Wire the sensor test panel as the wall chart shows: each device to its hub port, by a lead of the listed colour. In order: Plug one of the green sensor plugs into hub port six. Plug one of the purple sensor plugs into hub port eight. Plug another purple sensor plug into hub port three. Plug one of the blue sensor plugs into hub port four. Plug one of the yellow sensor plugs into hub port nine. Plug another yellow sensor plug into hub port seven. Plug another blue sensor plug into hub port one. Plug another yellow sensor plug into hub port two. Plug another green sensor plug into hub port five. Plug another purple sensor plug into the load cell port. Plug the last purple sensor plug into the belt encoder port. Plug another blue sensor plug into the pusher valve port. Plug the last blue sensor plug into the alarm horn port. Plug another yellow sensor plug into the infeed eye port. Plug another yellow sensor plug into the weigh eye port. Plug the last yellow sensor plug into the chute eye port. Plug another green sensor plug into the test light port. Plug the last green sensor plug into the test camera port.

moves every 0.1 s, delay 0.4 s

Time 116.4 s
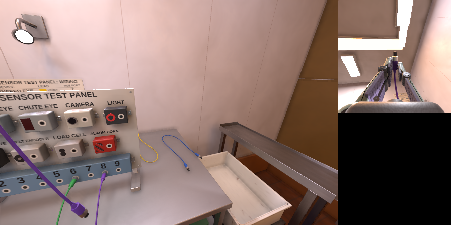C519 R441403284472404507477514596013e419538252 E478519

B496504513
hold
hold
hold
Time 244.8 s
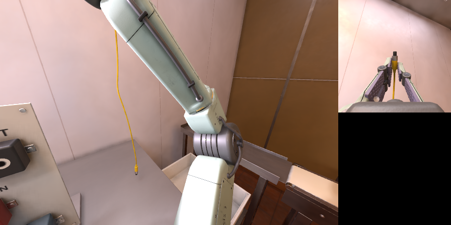C519 R467428345477439576596500529013e533538315 E478519

hold
hold
hold
hold
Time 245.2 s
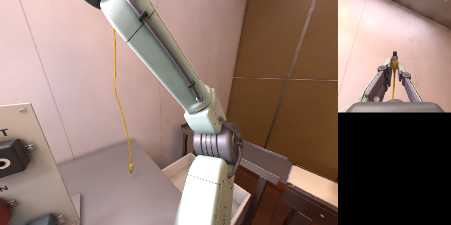C519 R467428345477439576596500529013e533538315 E478519

hold
hold
hold
hold
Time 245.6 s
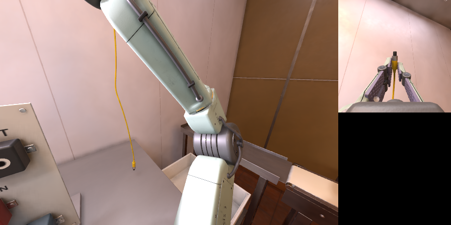C519 R467428345477439576596500529013e533538315 E478519

hold
hold
hold
hold
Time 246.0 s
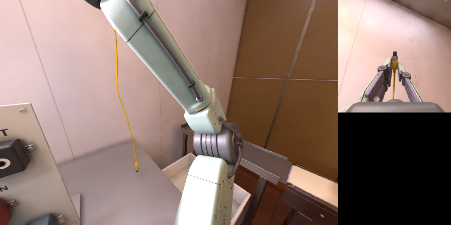C519 R467428345477439576596500529013e533538315 E478519

hold
hold
hold
hold
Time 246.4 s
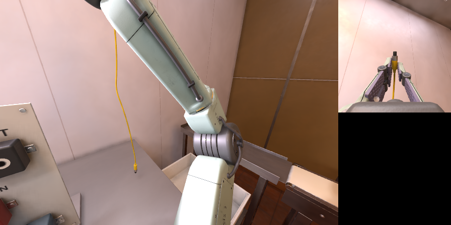C519 R467428345477439576596500529013e533538315 E478519

hold
R508499497499500499500
R517498493498500499500
R530497487496501498500
R539496483494501498500
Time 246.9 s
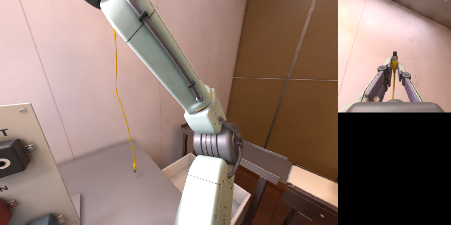C519 R467428345477439576596500529013e533538315 E478519

R542495479493501497500
R541494479492501497500e519490479
R531495483493501497500
R520497488495501498500
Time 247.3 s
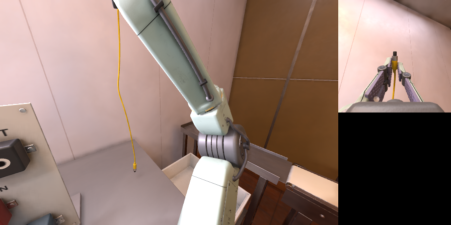C519 R475427342476442578596499528013e538537311 E478519

R509499494
R504499498499501500500
hold
R500500500
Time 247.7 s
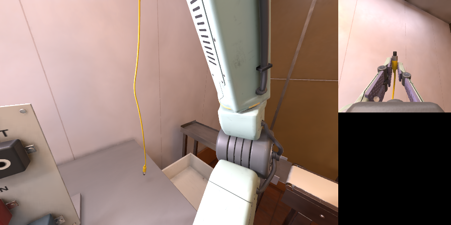C519 R489426335475451583596498528013e543535306 E478519

hold
hold
B499501500
B495504500
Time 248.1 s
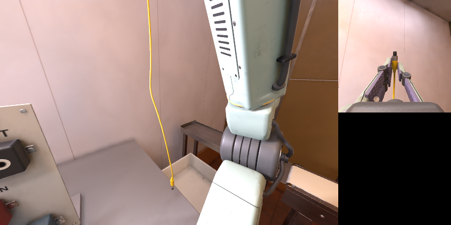C519 R492425333476453585596498527013e544533304 E478519

B489510500
B482516500
B476521500
R499499498 B469526500
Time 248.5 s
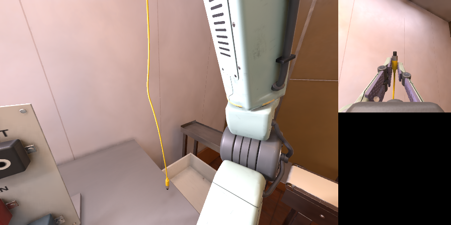C519 R492426333476453585596498527013e544534304 E478519

B464531500
B460535500
B457538500
B453541500
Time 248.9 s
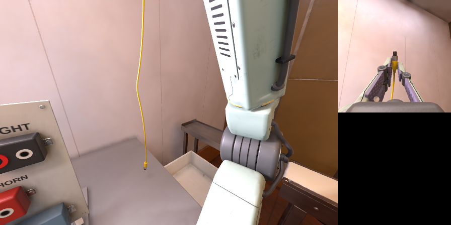C519 R492426333476453585596498527013e543534302 E478519

B450542500
B449544500
B448544500
B449544500
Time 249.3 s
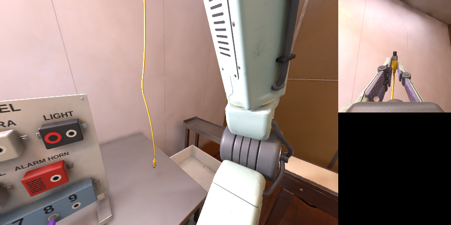C519 R492426333476453585596498527013e544533304 E478519

B450543500
B452542500
B455539500
B459535500
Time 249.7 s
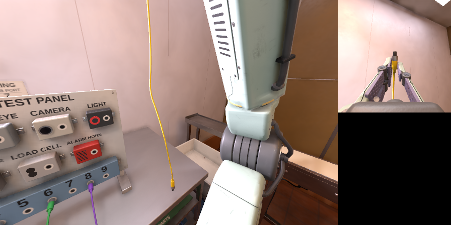C519 R492425333476453585596498527013e544534304 E478519

B464531500
B469527500
B476521500
B481516500
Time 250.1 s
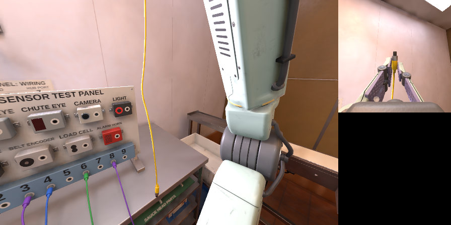C519 R492425333476453585596498527013e544534304 E478519

B488510500
hold
hold
hold
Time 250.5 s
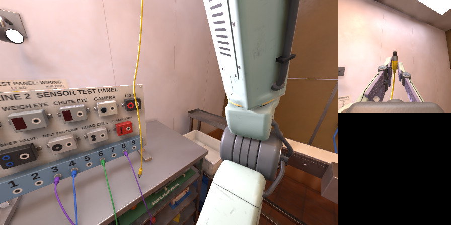C519 R492425333476453585596498527013e544533303 E478519

hold
hold
hold
hold
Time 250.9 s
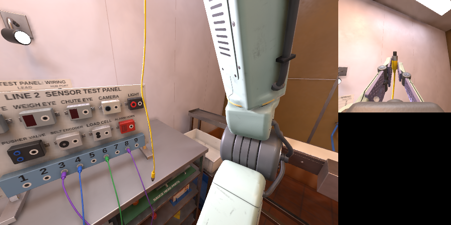C519 R492425333476453585596498527013e544533304 E478519

hold
hold
hold
hold
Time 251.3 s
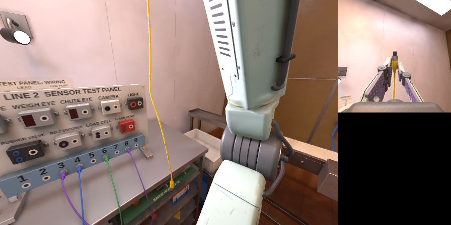C519 R492425333476453585596498527013e544533304 E478519

hold
R501502499499500499500
R502505499497500499500
R504509499494500498500
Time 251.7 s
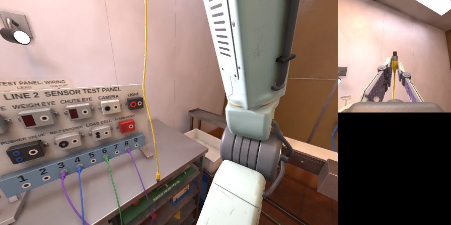C519 R492425333476453585596498527013e544533304 E478519

R505514500492500498500
R505522501489499498500
R505528502487498498500
R505534503485497498500
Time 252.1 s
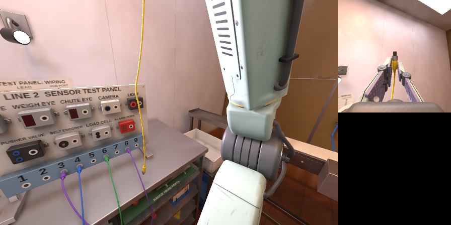C519 R492426333475455586596498527013e544533304 E478519

R505539504483496498500e507506499
R504545503480495498500e507507499
R504548502477494497500e507506498
R503552500475492496500e515505490
